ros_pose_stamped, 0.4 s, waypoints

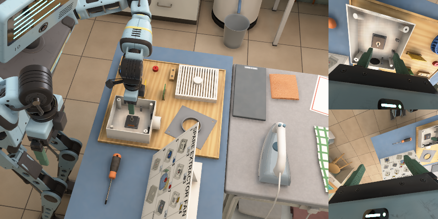R 329 -375 530, 0 0 -100, 0 100 0, 110. L 406 95 111, 0 1 -100, -6 100 1, 58. Base. Camera 686 -894 1434, -9 60 -80, 98 21 4
right_pose: {position: {x: 0.3289, y: -0.3754, z: 0.5303}, orientation: {x: 0.000, y: 1.000, z: 0.000, w: 0.002}}
right_gripper: {position: 0.1100}
left_pose: {position: {x: 0.4063, y: 0.0947, z: 0.1111}, orientation: {x: 0.032, y: -0.999, z: -0.005, w: 0.000}}
left_gripper: {position: 0.0581}
base: {forward: 0.0000, left: 0.0000, turn_left: 0.000}

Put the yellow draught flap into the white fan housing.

right_pose: {position: {x: 0.3294, y: -0.3748, z: 0.5290}, orientation: {x: 0.000, y: 1.000, z: 0.000, w: 0.001}}
left_pose: {position: {x: 0.4105, y: 0.2370, z: 0.0939}, orientation: {x: 0.032, y: -0.999, z: -0.006, w: 0.003}}
left_gripper: {position: 0.0802}
base: {forward: 0.0001, left: -0.0001, turn_left: 0.000}
